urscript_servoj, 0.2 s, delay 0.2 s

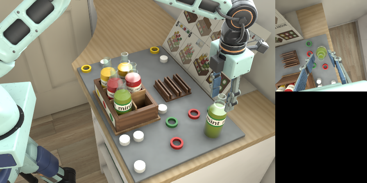R joints -11 46 -24 65 21 68 -31, 672 -6 171, 9 3 -100, 32 -95 0, 55. Torso joints 399. Base. Camera 355 -557 738, 9 73 -68, 99 -12 0
servoj([-0.1946, 0.8016, -0.4113, 1.1265, 0.3597, 1.1900, -0.5324])
rq_move(153)
set_torso([0.399])
set_base([0.000, 0.000, 0.0000])

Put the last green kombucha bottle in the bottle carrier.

rq_move(228)
